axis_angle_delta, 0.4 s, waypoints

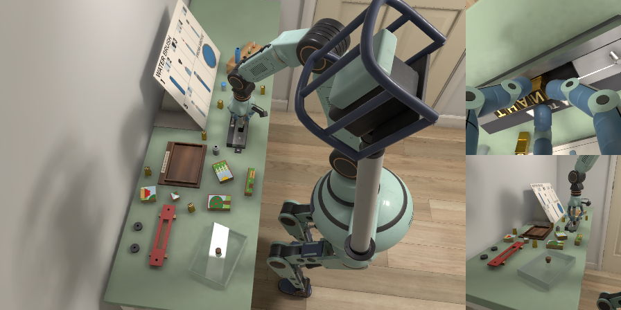R 357 -149 50, 3 -10 -99, 76 65 -4, 19, tips 0 -21 146, 11 5 146, -17 9 147. Base. Camera 90 792 1243, 17 -54 -82, -95 -30 0

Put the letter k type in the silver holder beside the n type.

position: -0.5 -3.2 5.4; rotation: -0.14 -0.94 -0.32 11.4; gripper: 4.5; thumb: 0.0 -0.9 0.0; index: 1.5 1.0 0.0; middle: -0.9 0.6 0.0
